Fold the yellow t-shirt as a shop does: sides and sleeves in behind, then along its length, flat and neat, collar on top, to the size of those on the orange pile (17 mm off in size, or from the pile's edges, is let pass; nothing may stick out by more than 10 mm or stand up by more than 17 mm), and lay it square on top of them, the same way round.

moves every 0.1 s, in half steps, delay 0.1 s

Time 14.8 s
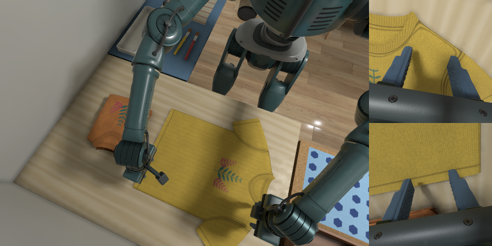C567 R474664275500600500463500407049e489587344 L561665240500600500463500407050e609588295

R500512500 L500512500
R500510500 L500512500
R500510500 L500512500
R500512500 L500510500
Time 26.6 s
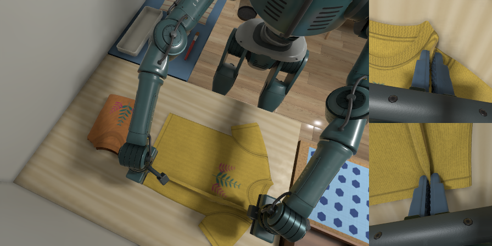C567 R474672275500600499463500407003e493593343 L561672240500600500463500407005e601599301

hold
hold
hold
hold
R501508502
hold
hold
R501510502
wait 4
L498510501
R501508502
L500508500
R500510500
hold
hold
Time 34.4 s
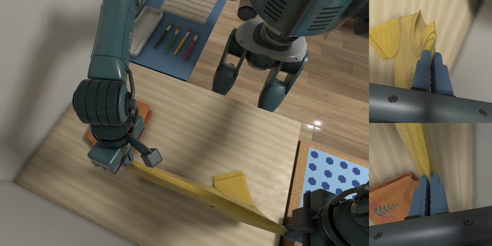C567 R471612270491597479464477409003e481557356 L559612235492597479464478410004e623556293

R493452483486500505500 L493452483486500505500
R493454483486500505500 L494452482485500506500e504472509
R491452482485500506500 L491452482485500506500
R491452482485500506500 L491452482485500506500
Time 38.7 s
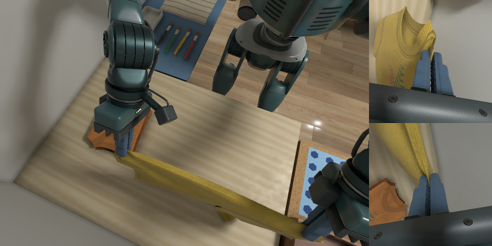C567 R473600274479582447469443424003e471547376 L561600238479582447469443424004e639540298

R514526532e481518524 L512528533
R512528533 L512528533
R514528532 L514528532
R514530532 L514530532502500499500e516510495
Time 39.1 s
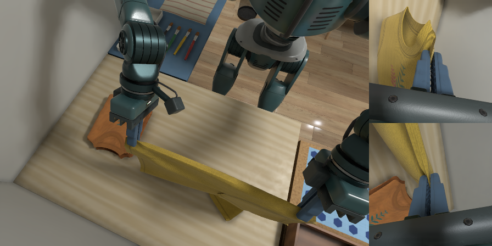C567 R476606281479582447469443424003e467551382 L563606246479582447469443424004e643540298

R514530532e487518519 L514530532e520520490
R511530532502500499500e484526519 L512530531
R512530531e487522517 L512530531502500499500
R514530532502500499500e490516517 L512528531
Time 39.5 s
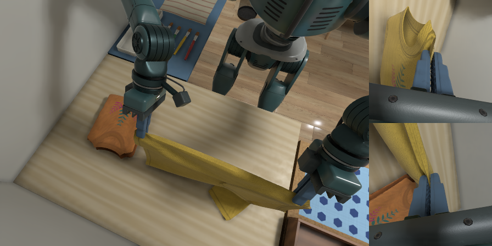C567 R478613288479582447469443424003e464554386 L566613252479582447469443424004e647543297

R514530532 L514530532
R512530531503500500500 L514530532503500500500
R512530531 L514532532
R514532532502500499500 L512532531e508518491
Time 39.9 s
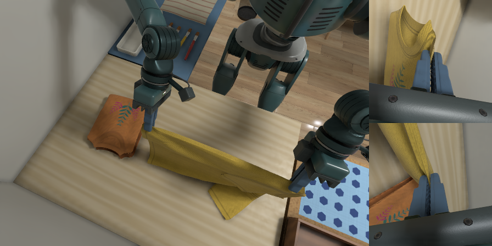C567 R481619294479583448469444423003e462557390 L569619259479583449469445423004e649544296

R512532533502500499500e490522517 L511532532502500499500e511528487
R512530531e489530518 L511530532e507524490
R512530531502500499500 L512530531e505516494
R512530531 L512530531502500499500
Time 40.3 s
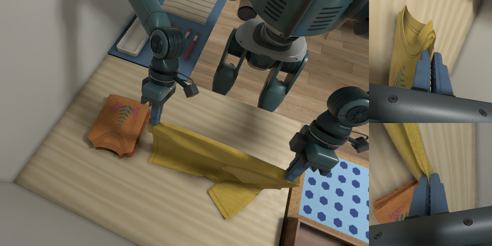C567 R484626301480584450469446422003e460562393 L572626266480584450469446422004e651548295

R511530532 L514532532
R512530531502500499500 L512532531
R514532532 L512530531
R514532532503500500500 L512532531502500499500
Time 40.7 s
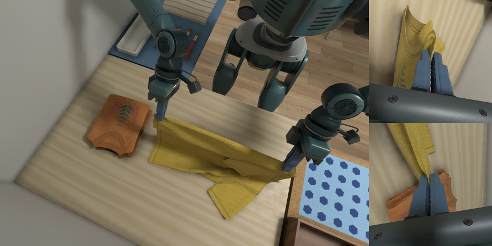C567 R486632308480584450468446422003e459565397 L574632272480585450468447422004e651551293

R512532531e493530515 L512532531
R511530529 L512532531502500499500
R512530531502500499500 L512532531
R512530531 L512530531502500499500e506536488
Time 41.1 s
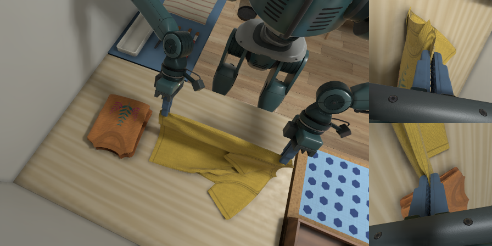C567 R489639314480585451468447421003e458571399 L577639279481585451468448421004e651554292

R514532532502500499500 L512532533
R514532532 L512532531
R511532532 L512530531
R512530531502500499500e496526518 L512530531503500500500
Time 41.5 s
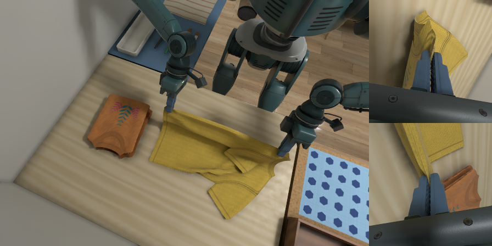C567 R492646321481586452468448421003e457573402 L580646286481586452468448421004e651561290

R512530531 L512530531
R512530531 L514532532
R512530531 L514530532
R514530532 L512532531
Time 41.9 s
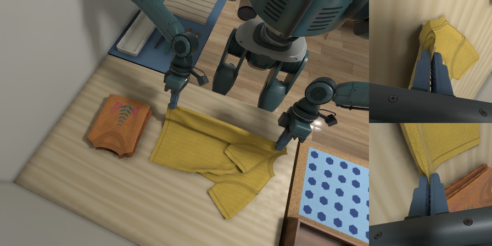C567 R494652327481586453468449420003e457578405 L582652292481586453468449420004e650566289

R512530531502500499500 L510530530502500499500
R510528527e501524512 L510526527e480518497
R509522523 L511522525
R506516518 L507516517
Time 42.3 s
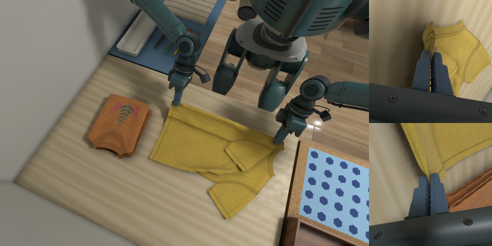C567 R497658333482586453468450420003e457582407 L584658298481587454468450420004e647571288

R505510511 L505512511
R502506506
hold
R500500500
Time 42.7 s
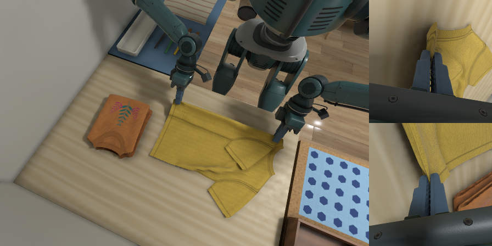C567 R498661336482587453468450420003e457584409 L586661301482587454468450419004e646574288

L500500500
hold
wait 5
R500504503 L501504502
R501506504503500500500 L501508504502500499500
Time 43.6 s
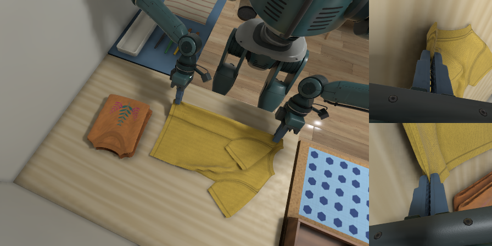C567 R498661336482587453467450420003e457584409 L586661301482587454468450419004e646574288

R503510508 L503510508
R504514509503500500500 L504512509502500499500e509522498
R504516512 L507514512502500499500e512530499
R504514512502500499500 L507516512502500499500e509528498
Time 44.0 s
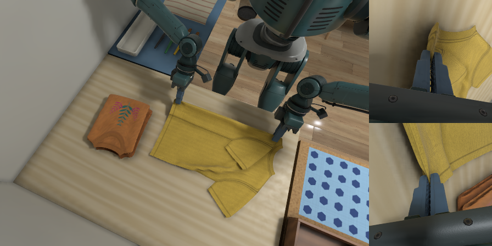C567 R498663338482587455468451419003e457585408 L586663303482587455467451419004e646576287

R504512512503500498500e502510509 L505514511502500499500e504520499
R502514513504500499500 L505514511502500499500
R505512514504500499500 L507512512504500499500
R505512514 L507514512504500499500
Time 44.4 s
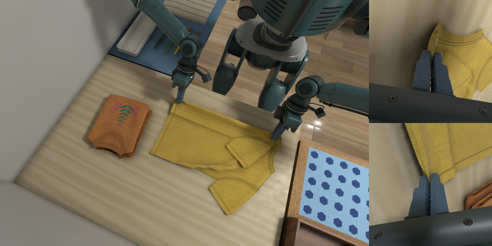C567 R499666340482588457467453418003e457587409 L588666305483588456467453418004e647581287

R507510512503500498500 L507512512504500499500
R505510511503500498500 L504508512503500498500
R504506509 L502504509
R502504506503500500500 L501504504502500499500
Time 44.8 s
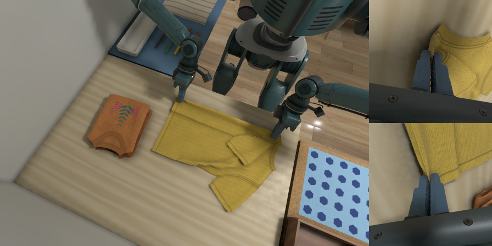C567 R500668343483589459467455417003e457587409 L589669307483589458467455417004e648583287

hold
hold
L501500502
hold
